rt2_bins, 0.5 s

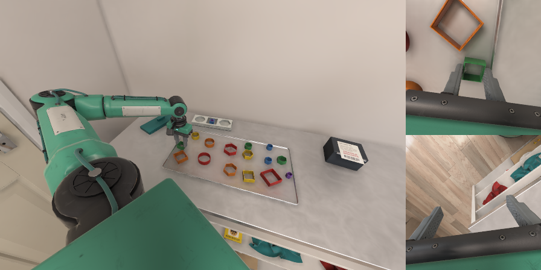R 430 -444 265, 0 0 -100, 0 100 0, 110. L 391 536 32, -1 0 -100, -39 92 1, 35. Base. Head 48 41. Camera 109 63 553, 51 56 -65, 74 -67 0

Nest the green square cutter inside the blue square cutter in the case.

0 128 128 128 128 128 128 0 160 133 161 128 128 135 182 128 128 128 128 128
